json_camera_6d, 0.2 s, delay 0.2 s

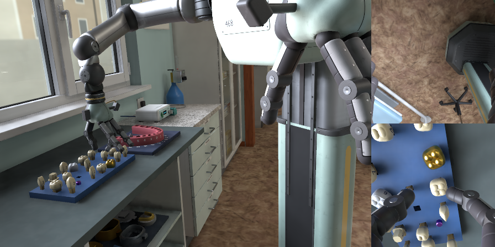R -272 74 1037, 7 97 24, 88 6 -47, 35, tips 0 -30 145, 23 102 130, 0 22 146, -23 100 131. L 138 0 334, 7 97 24, -43 -19 88, 126, tips 0 76 145, 23 -74 147, 0 -74 147, -23 -74 147. Base. Camera 403, -7 -97 -24
{"right": {"position": [-0.272, 0.074, 1.037], "rotation": [0.468, -0.246, 0.849, 0.881, 0.059, -0.469], "gripper": 0.035, "thumb": [0.000, -0.030, 0.145], "index": [0.023, 0.102, 0.130], "middle": [0.000, 0.022, 0.146], "ring": [-0.023, 0.100, 0.131]}, "left": {"position": [0.138, 0.000, 0.334], "rotation": [-0.898, 0.171, -0.405, -0.433, -0.190, 0.881], "gripper": 0.126, "thumb": [0.000, 0.076, 0.145], "index": [0.023, -0.074, 0.147], "middle": [0.000, -0.074, 0.147], "ring": [-0.023, -0.074, 0.147]}, "base": [0.000, 0.000, 0.000]}

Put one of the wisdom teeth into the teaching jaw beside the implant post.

{"right": {"position": [-0.275, 0.089, 1.016], "rotation": [0.346, -0.253, 0.904, 0.936, 0.025, -0.351], "gripper": 0.035, "thumb": [0.000, -0.028, 0.145], "index": [0.023, 0.103, 0.129], "middle": [0.000, 0.025, 0.147], "ring": [-0.023, 0.101, 0.130]}, "left": {"position": [0.138, 0.000, 0.334], "rotation": [-0.898, 0.170, -0.405, -0.434, -0.191, 0.881], "gripper": 0.126, "thumb": [0.000, 0.076, 0.145], "index": [0.023, -0.074, 0.147], "middle": [0.000, -0.074, 0.147], "ring": [-0.023, -0.074, 0.147]}, "base": [0.000, 0.000, 0.000]}
